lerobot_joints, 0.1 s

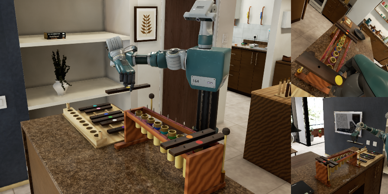R joints 64 79 -41 115 112 -79 -25, 428 -250 279, 2 2 -100, 48 88 2, 15, tips 16 26 124, 15 67 125, 7 45 63, -10 43 56, -22 42 51. Torso joints 875. Base. Camera 1519 431 663, -83 -45 -32, -48 88 1
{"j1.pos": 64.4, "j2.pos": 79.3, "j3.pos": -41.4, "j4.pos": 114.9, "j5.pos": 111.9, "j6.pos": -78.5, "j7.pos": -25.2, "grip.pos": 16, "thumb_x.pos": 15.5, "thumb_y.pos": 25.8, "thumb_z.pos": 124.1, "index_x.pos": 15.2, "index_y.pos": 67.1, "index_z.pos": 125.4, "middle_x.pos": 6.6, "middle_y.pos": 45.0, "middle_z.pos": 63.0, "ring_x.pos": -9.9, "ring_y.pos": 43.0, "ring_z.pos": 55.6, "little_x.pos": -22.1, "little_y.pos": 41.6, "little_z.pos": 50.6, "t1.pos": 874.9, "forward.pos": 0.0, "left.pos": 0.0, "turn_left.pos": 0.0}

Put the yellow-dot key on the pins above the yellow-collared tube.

{"j1.pos": 69.6, "j2.pos": 67.6, "j3.pos": -44.7, "j4.pos": 114.2, "j5.pos": 103.9, "j6.pos": -80.6, "j7.pos": -15.7, "grip.pos": 0, "thumb_x.pos": 17.2, "thumb_y.pos": 43.3, "thumb_z.pos": 119.2, "index_x.pos": 17.7, "index_y.pos": 49.4, "index_z.pos": 120.3, "middle_x.pos": 6.6, "middle_y.pos": 44.3, "middle_z.pos": 62.8, "ring_x.pos": -10.0, "ring_y.pos": 43.2, "ring_z.pos": 55.6, "little_x.pos": -21.4, "little_y.pos": 41.6, "little_z.pos": 51.4, "t1.pos": 872.9, "forward.pos": 0.1, "left.pos": 0.0, "turn_left.pos": 0.0}
